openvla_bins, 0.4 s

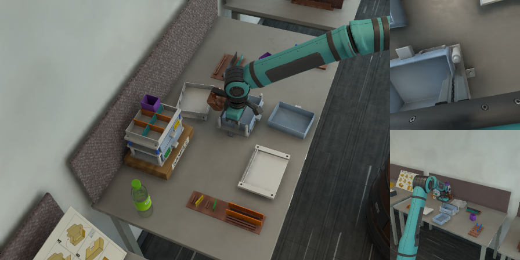R 156 -20 1513, 8 61 79, -41 74 -53, 2. Camera 1860, -8 -62 -78

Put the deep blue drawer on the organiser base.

128 128 128 128 128 128 46
